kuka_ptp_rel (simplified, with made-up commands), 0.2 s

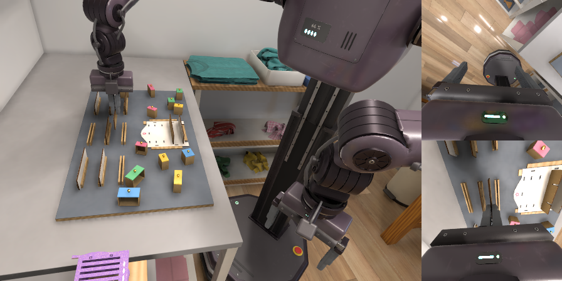R joints 92 74 -113 94 -68 -1 54, 431 -440 110, 0 0 -100, -82 57 0, 2. L joints 82 46 -103 111 -75 -11 154, 407 176 110, 0 0 -100, 0 -100 0, 110. Torso joints 805. Base. Camera 771 192 564, -63 -47 -62, -67 73 14

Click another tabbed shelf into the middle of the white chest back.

R: PTP_REL {A1 -1.36, A2 6.30, A3 0.73, A4 13.68, A5 -0.45, A6 -5.68, A7 6.01}
R: GRIP(0.0)
L: PTP_REL {A1 -0.03, A2 -0.12, A3 -0.01, A4 -0.26, A5 0.03, A6 0.08, A7 -0.13}
